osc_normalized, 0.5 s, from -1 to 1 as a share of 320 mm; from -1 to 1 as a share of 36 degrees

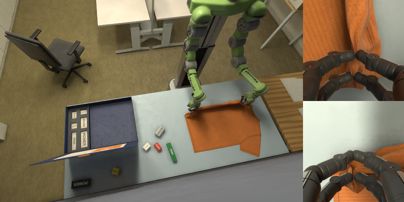R 480 -222 83, -1 0 -100, 0 100 0, 0, tips 18 -4 146, 18 5 147, -18 8 145, -18 -8 145. L 517 251 119, -1 0 -100, -97 26 0, 0, tips 19 10 144, 18 -6 143, -18 -8 143, -18 8 144. Base. Camera 969 -717 1459, -41 10 -91, 18 98 2

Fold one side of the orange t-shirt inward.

[0.085, -0.001, -0.075, 0.000, 0.000, 0.000, 1.00, 0.000, 0.000, 0.000, 0.000, 0.000, 0.000, 0.000, 0.000, 0.000, 0.000, 0.000, 0.000, 0.131, -0.003, -0.115, 0.001, 0.003, -0.280, 1.00, 0.000, 0.000, 0.000, 0.000, 0.000, 0.000, 0.000, 0.000, 0.000, 0.000, 0.000, 0.000, 0.000, 0.000, 0.000]
